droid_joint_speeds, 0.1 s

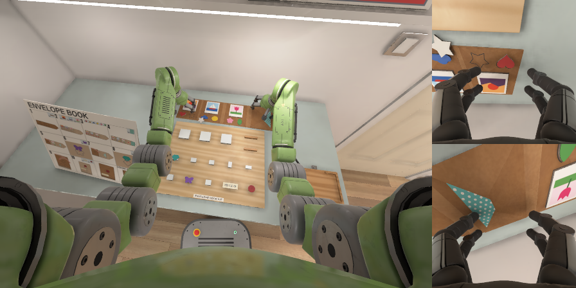R joints 6 19 19 73 152 103 79, 678 -244 34, 45 2 -89, 40 89 22, 86, tips 19 -51 147, 18 51 146, -18 51 146, -18 -51 147. L joints -2 27 25 55 148 107 51, 694 169 35, 32 -4 -95, 14 99 0, 80, tips 18 48 146, 18 -48 147, -18 -48 147, -18 48 147. Torso joints 682. Base. Head 0 60. Camera 100 0 691, 50 0 -87, 0 -100 0

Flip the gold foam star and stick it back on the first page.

[0.00, 0.00, 0.00, 0.00, 0.00, 0.00, 0.00, 0.31, 0.000, 0.000, 0.000, 0.000, 0.000, 0.000, 0.000, 0.000, 0.000, 0.000, 0.000, 0.000, -0.24, -0.17, 0.19, 0.14, -0.06, 0.38, -0.15, 0.36, 0.000, 0.000, 0.000, 0.000, 0.000, 0.000, 0.000, 0.000, 0.000, 0.000, 0.000, 0.000, 0.000, 0.000, 0.000, 0.00, 0.00, 0.00]
